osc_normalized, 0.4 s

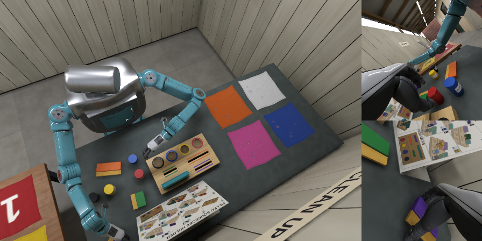R 735 -251 814, 17 -19 -97, 80 59 3, 92, tips 15 -7 125, 21 100 125, 4 100 125. L 452 70 958, 10 -41 -91, -24 88 -42, 44, tips 15 -17 125, 21 -76 126, 4 -76 125. Base. Camera 761 25 2016, -34 24 -91, 48 88 6

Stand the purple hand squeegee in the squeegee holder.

[0.000, 0.000, 0.000, 0.000, 0.000, 0.000, -0.68, -0.001, 0.032, -0.001, 0.000, -0.050, 0.001, -0.001, -0.044, 0.000, 0.000, 0.000, 0.000, 0.000, 0.000, 0.000, 0.07, 0.000, 0.000, 0.000, 0.000, 0.000, 0.000, 0.000, 0.000, 0.000, 0.000, 0.000, 0.000]
